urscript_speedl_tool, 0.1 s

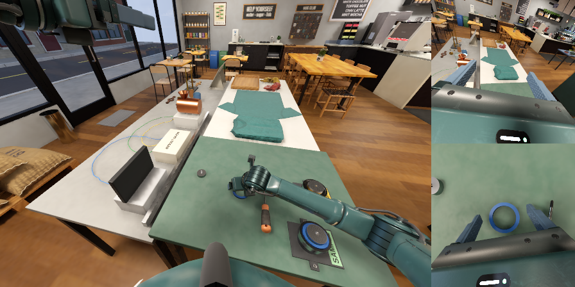R 111 536 385, -6 87 49, 99 1 11, 96. L -175 -5 375, 47 17 87, 88 -1 -47, 110. Base. Camera 570, 0 62 79, 100 0 0

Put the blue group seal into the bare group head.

speedl(in_tool([-0.035, -0.011, 0.044, 0.00, 0.00, 0.00]), a=5) # right
rq_move(38) # right
speedl(in_tool([0.000, 0.000, 0.000, 0.00, 0.00, 0.00]), a=5) # left
rq_move(0) # left
set_base([0.000, 0.000, 0.00])
